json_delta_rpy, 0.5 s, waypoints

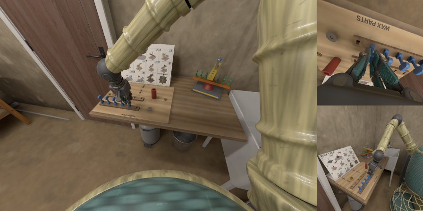R 614 147 76, 33 -8 -94, 24 97 1, 9. Base. Camera 132 -5 477, 72 -4 -69, -6 -100 0

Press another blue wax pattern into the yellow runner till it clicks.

{"arm": {"position": {"x": 1.0, "y": -3.1, "z": 18.8}, "rotation": {"roll": 0.0, "pitch": 0.0, "yaw": 1.0}, "grip": 0.00}, "base": {"forward": 0.0, "left": 0.1, "turn_left": 0.0}}
